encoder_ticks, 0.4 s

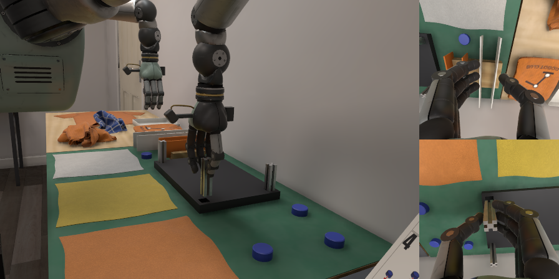R joints 115 42 -118 137 -68 4 91, 373 -178 104, 1 1 -100, -1 100 1, 16, tips 0 -16 145, 23 14 146, 0 17 147, -23 14 146. L joints 137 68 -130 129 -83 15 56, 400 350 174, 1 -1 -100, 0 100 -1, 33, tips 0 26 145, 23 -24 147, 0 -24 147, -23 -24 147. Torso joints 655. Base. Camera 66 -795 330, 44 87 -23, 90 -44 4
3352,2522,702,3602,1269,2092,3083,16,0,-16,145,23,14,146,0,17,147,-23,14,146,3605,2822,566,3513,1108,2217,2684,33,0,26,145,23,-24,147,0,-24,147,-23,-24,147,655,0,0,2048

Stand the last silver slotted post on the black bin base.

3332,2527,694,3605,1280,2062,3078,1,0,-15,145,23,14,146,0,13,146,-23,14,146,3605,2823,566,3513,1108,2217,2684,33,0,26,145,23,-24,147,0,-24,147,-23,-24,147,655,0,0,2048
